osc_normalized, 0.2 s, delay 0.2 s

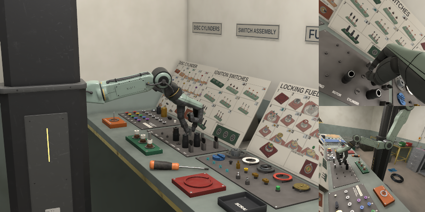R 50 -576 886, 1 -6 -100, 9 -99 6, 0, tips 19 42 148, 22 69 150, 8 52 82, -13 49 73. Base. Camera -1456 63 1347, 92 -31 -22, -32 -95 -1

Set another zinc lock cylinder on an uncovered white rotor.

[0.032, 0.191, 0.121, 0.000, 0.000, 0.000, 0.99, 0.000, 0.000, 0.000, 0.000, 0.000, 0.000, 0.000, -0.001, -0.014, 0.000, 0.001, -0.011, 0.000, 0.000, 0.000]
